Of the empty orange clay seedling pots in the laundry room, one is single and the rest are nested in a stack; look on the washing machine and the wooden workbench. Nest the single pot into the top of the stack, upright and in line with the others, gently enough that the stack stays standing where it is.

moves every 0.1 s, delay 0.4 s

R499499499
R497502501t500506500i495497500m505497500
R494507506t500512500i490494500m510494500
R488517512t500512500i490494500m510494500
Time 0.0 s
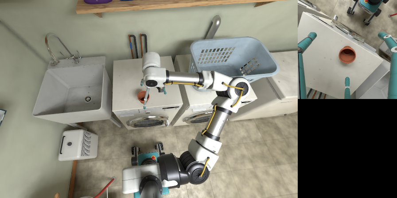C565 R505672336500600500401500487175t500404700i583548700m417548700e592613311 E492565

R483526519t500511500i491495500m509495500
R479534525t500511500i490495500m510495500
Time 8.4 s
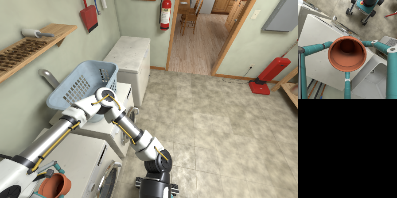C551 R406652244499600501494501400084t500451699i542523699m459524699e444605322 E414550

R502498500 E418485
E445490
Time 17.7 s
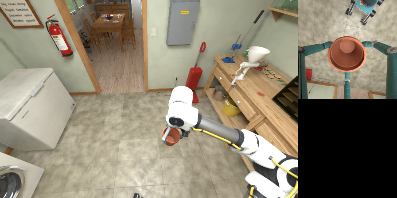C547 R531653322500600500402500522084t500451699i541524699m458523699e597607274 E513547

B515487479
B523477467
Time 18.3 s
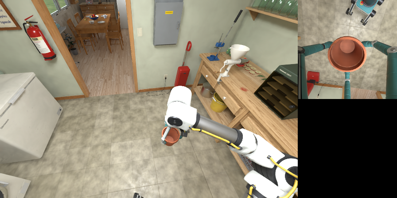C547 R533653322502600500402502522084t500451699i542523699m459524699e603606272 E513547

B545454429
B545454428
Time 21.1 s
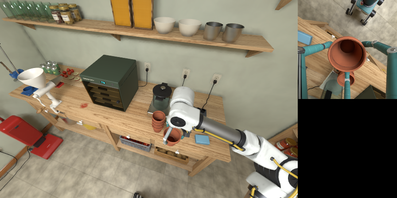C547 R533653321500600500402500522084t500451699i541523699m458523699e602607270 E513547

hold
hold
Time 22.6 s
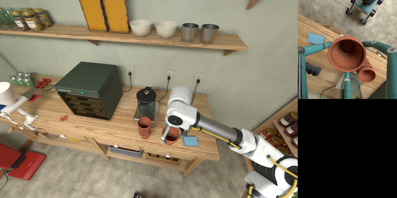C547 R530653324500600500402500522084t500451699i541523699m458523699e601607273 E513547

R452501542e443504526
R454501540502501499500e442506523
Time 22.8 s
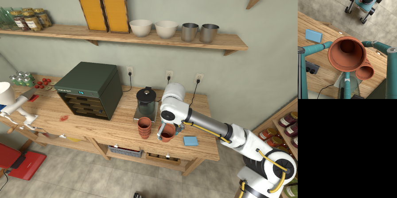C547 R524653329501600500402501522084t500451699i541523699m458523699e594607278 E513547

R457501537e443508519
R465500529e453507513
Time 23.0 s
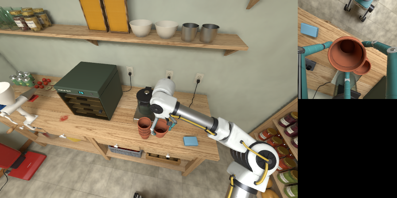C547 R516654336501600500402501522084t500451699i541523699m458523699e585606283 E513547

R475500521e465506508
R487499511
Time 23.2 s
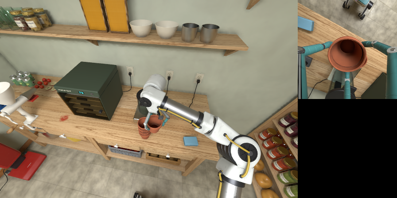C547 R508654344502600500402501522084t500451699i541523699m458523699e575606288 E513547

hold
hold
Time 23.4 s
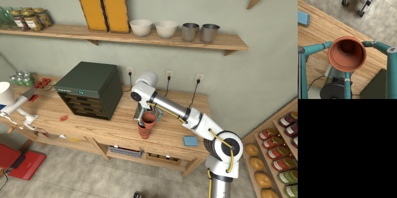C547 R501654351502600501403502522084t500451699i541523699m458523699e564607291 E513547

hold
hold
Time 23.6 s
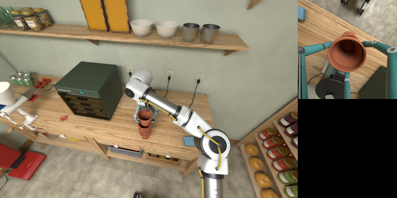C547 R496655355502600501403502523084t500451699i541523699m458523699e557608293 E513547

R499505498
R499513498
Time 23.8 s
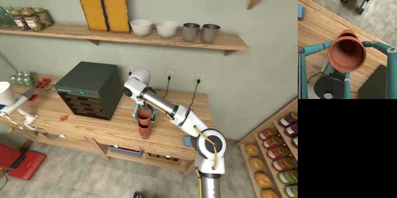C547 R495655357502600501403502523084t500451699i541523699m458523699e556609293 E513547

R499523498
R499528499
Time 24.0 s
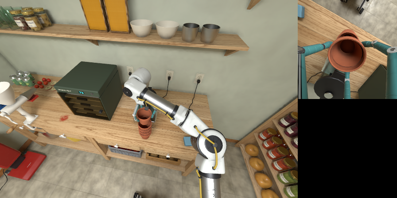C547 R495655357502600502403502523084t500451699i541523699m458523699e556609293 E513547

R498528499
R498523499
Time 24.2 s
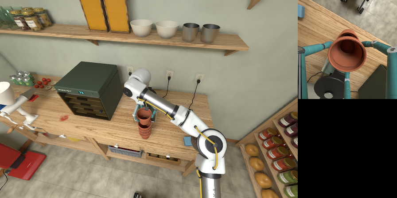C547 R495655357502600502403502523084t500451699i541523699m458523699e556609293 E513547

R499517498e505506503
R499512498
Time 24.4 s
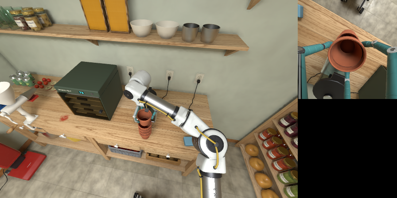C547 R495659357502600502403502523084t500451699i541523699m458523699e558610294 E513547

R499508499
R498507499
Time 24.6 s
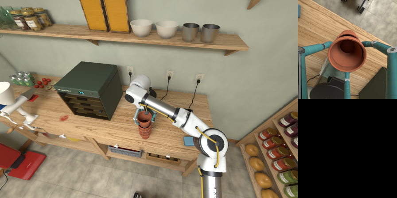C547 R495666357502600502403502523084t500451699i541523699m458523699e561614296 E513547

hold
hold
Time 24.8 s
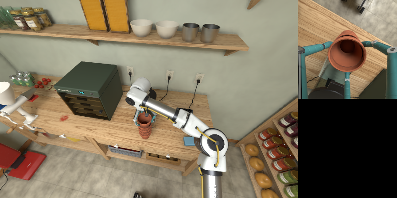C547 R495669357502600502403502523084t500451699i541523699m458523699e561614296 E513547

hold
R499499499t500507499i492495499m508495499
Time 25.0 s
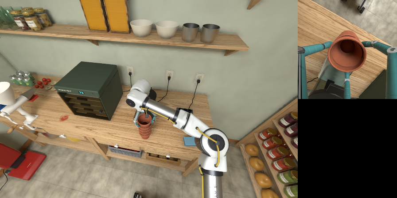C547 R495671357502600502403502523084t500451699i541523699m458523699e562615296 E513547

Rt500502500i497498500m503498500
Rt500499500i501500500m499500500
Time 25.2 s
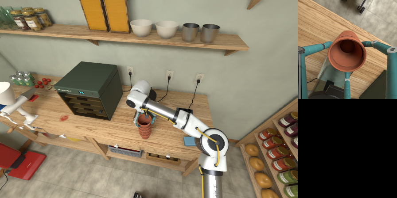C547 R495672357502600502403502522084t500451699i541523699m459523699e562615296 E513547

Rt500499500i501501500m499501500
Rt500498500i501501500m498501500
Rt500498500i502501500m498501500
Rt500495500i505503500m495503500
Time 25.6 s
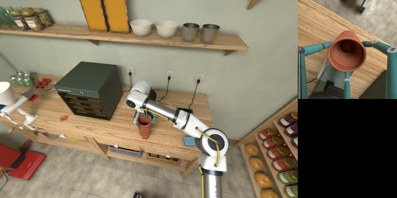C547 R495672357502600502403502523085t500450699i542524699m458524700e562615296 E513547

Rt500490500i510506500m490506500
Rt500491500
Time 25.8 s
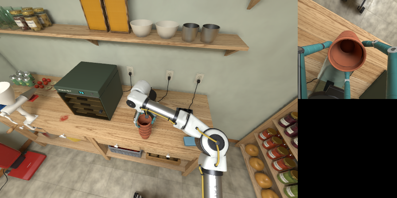C547 R495672357502600502403502523088t500449699i543524699m457524700e562615296 E513547

hold
hold
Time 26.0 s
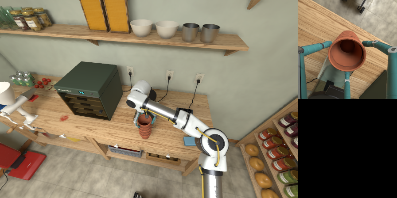C547 R495672357502600502403502523090t500448699i544525699m455525700e562615296 E513547

Ri501501500
R498498499
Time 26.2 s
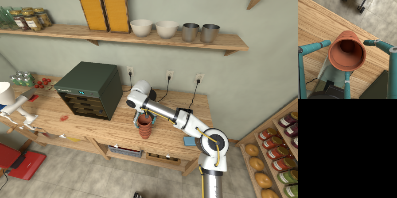C547 R495672357502600502403502523105t500441699i551529699m449529700e562615296 E513547

R498492499
R499483499t500497500i502501500m498502500
R499469498t500492500i507504500m493504500
R501460495t500487500i511507500m489507500
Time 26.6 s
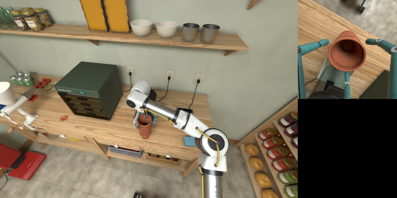C547 R495672357502600502403502523112t500438699i554531699m446531700e562615296 E513547

R511461485t500488500i511506500m490506500e507483488
R523471473e528483484
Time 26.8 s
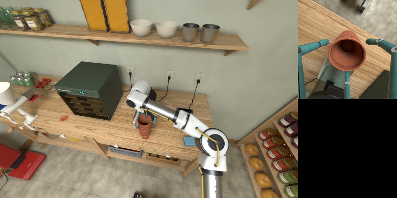C547 R495671357502600502403502523112t500438699i554531699m446531700e562615296 E513547

R534481464e545486481
R539488459e552492480
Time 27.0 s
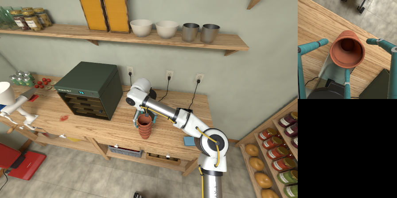C547 R495665357502600502403502523123t500432699i558534699m441534700e560612295 E513547

R540492458e552494478
R539493458499500500500
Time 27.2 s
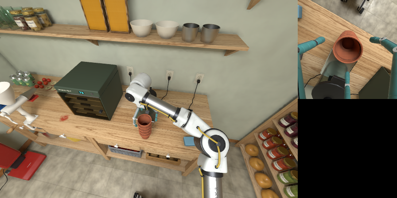C547 R496659355502600502403502523137t500425699i565537700m435537700e561610294 E513547

R536493459
R532494463
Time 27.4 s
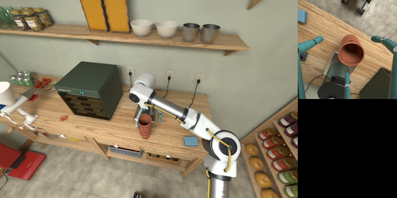C547 R502656349502600502403502523142t500423699i567538700m434538700e569607290 E513547

R525495471
R518496480
